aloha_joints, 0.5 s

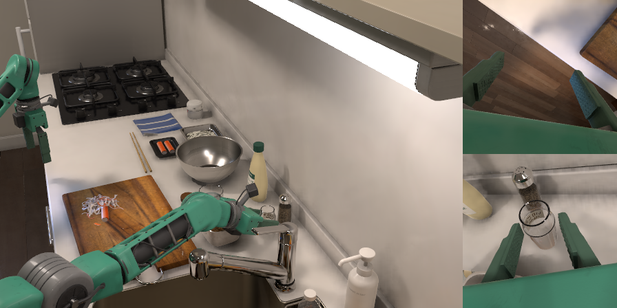R joints -11 24 40 24 151 35 14, 802 -122 50, 87 -1 -50, -1 -100 0, 53. L joints 28 -1 86 25 123 144 95, 464 487 123, 0 0 -100, 0 -100 0, 104. Torso joints 429. Base. Camera 17 -895 846, 57 66 -48, 76 -65 0
[0.495, -0.009, 1.509, 0.435, 2.149, 2.511, 1.653, 1.00, -0.193, 0.425, 0.699, 0.421, 2.629, 0.619, 0.249, 0.51, 0.429, 0.000, 0.000, 0.000]

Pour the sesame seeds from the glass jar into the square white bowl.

[0.495, -0.010, 1.510, 0.435, 2.149, 2.511, 1.653, 1.00, -0.195, 0.373, 0.744, 0.449, 2.631, 0.643, 0.232, 0.58, 0.429, 0.000, 0.000, 0.000]
